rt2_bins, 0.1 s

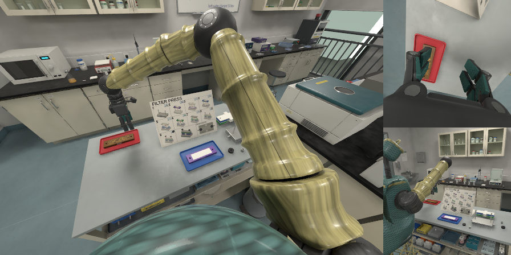R 741 203 196, 1 0 -100, -98 -18 -1, 76. Base. Head -14 44. Camera 130 -20 686, 70 -17 -70, -24 -97 0

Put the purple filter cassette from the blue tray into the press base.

0 120 111 128 128 128 128 83 128 128 128 128 128
